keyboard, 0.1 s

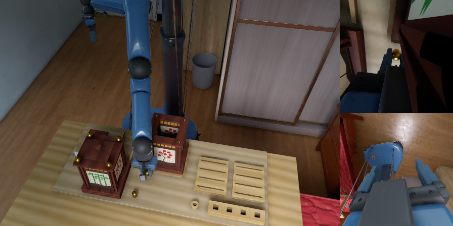R -457 959 1558, -1 100 0, -22 0 98, 94. L -102 1130 714, 2 99 11, 98 0 -21, 24. Base. Camera 1940, 0 72 69, 100 0 0

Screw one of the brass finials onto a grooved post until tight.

L> x23
